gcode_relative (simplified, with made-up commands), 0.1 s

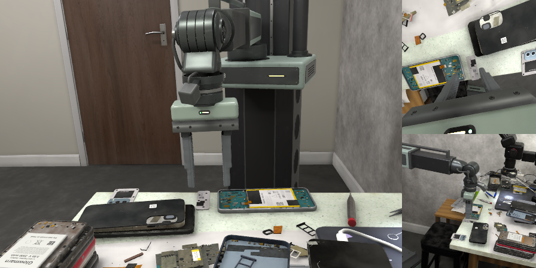R 754 150 42, 0 1 -100, 38 -92 -1, 52. Camera 1273 392 303, -86 -42 -29, -42 91 -5

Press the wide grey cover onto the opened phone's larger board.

G91 G1 X6.2 Y-22.1 Z-0.3 A0.0 B0.0 C0.0 S57.8
